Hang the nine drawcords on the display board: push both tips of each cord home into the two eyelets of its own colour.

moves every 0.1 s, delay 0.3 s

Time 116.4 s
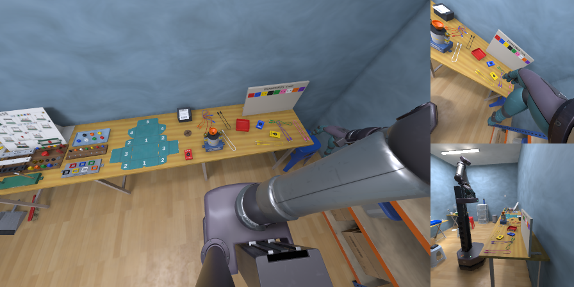C559 R614638331500600500490500599096t515488623i521606624m504606625r487607622l472604602e561532269

hold
Rm500498500
Ri498500500m500481499r500489501l500498501
Ri496500500m500456485r500458494l502476507
Ri495500500m502444462r502436467l506446496
Rm502457456r503447447l507438468
Ri498500500m502480467r502475452l504460454
Rm501495486
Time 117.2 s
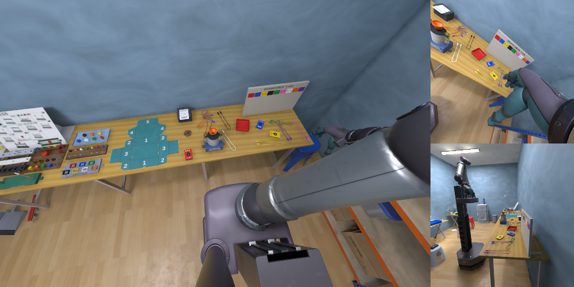C559 R614638331500600500490500599081t515488623i518606624m504563611r488565615l474579609e561532269

Rm500499493l501500485
Rm500500495r500500498l501500497
R499502500l501500498
R499508500e500508500
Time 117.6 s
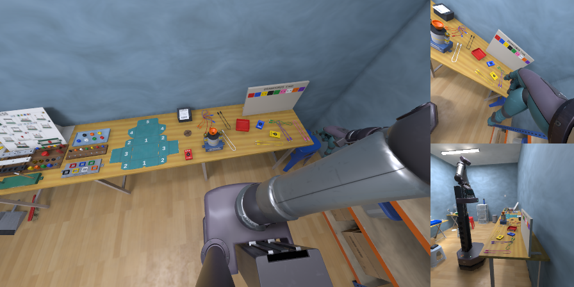C559 R614638331500600500490500599072t515488623i516605624m506543578r490540567l478539564e561532269

R499516500l500500498e500517500
R500526499l500500498e501525500
R500533499e503529500
R500534499e504530500
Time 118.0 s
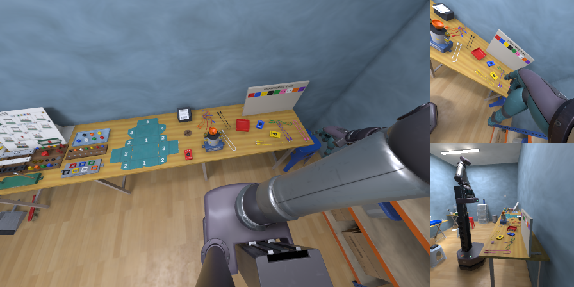C559 R614638332500600500490500599072t515488623i516605624m506543574r490540567l479539562e561532269

R500531500e502529500
R499528500e500528500
R499527500e499528500
R499527499e499528500
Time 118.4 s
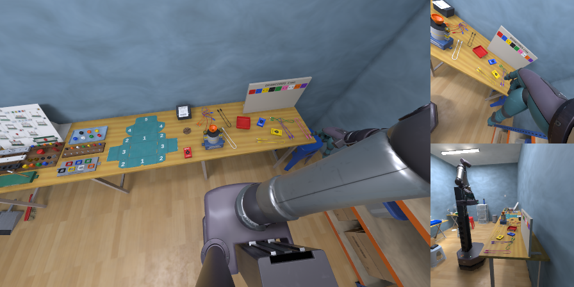C559 R614640331500600500490500599072t515488623i516605624m506543574r490540567l478539560e562532269

R500527499e499528500
R500525499e498528500
R500520500e495526500
hold
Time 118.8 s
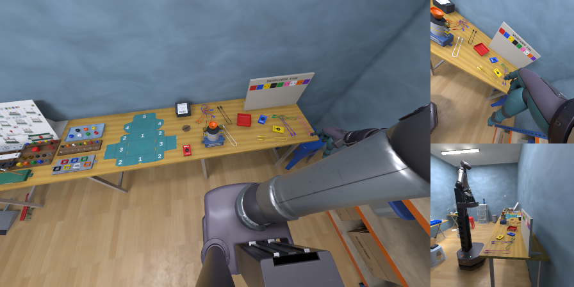C559 R614639331500600500490500599072t515488623i516605624m506543574r490540567l478539560e562532269

hold
hold
hold
hold
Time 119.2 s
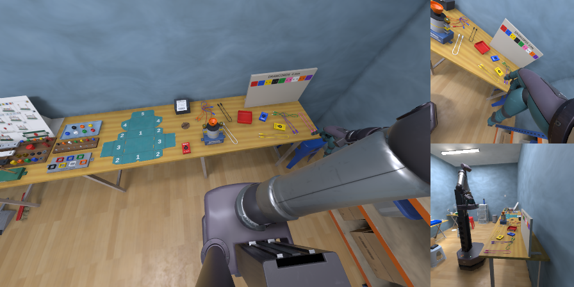C559 R614637331500600500490500599072t515488623i516605624m506543574r490540567l478539560e561531269

B502498500
B508492500
B517484500
B526476500
B534469500
R501501502 B540463500
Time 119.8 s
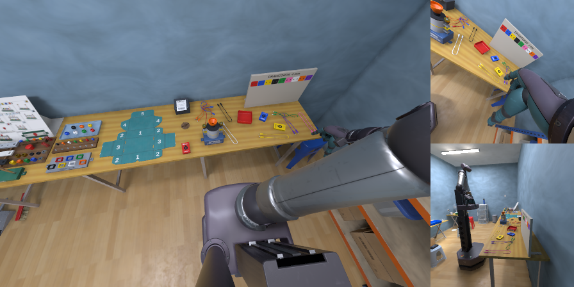C559 R614637332500600500490500599072t515488623i516605624m506543574r490540567l478539560e563531271

B545458501
B548455501
B550453500
B551452500
